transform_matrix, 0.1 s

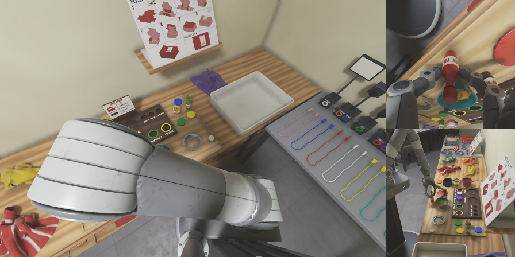R 199 357 90, 23 -4 -97, 19 98 0, 33, tips 0 -30 176, 30 125 157, 0 27 178, -30 124 157. Base. Camera 7 159 923, 51 2 -86, 4 -100 0
matrix: -0.953 0.192 0.234 0.199 0.186 0.981 -0.044 0.357 -0.238 0.002 -0.971 0.090; gripper: 0.033; thumb: 0.000 -0.030 0.176; index: 0.030 0.125 0.157; middle: 0.000 0.027 0.178; ring: -0.030 0.124 0.157
base: 0.000 0.000 0.000

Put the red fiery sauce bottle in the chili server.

matrix: -0.953 0.191 0.234 0.199 0.186 0.982 -0.043 0.357 -0.238 0.003 -0.971 0.090; gripper: 0.017; thumb: 0.000 -0.026 0.175; index: 0.030 0.122 0.160; middle: 0.000 0.020 0.176; ring: -0.030 0.121 0.160
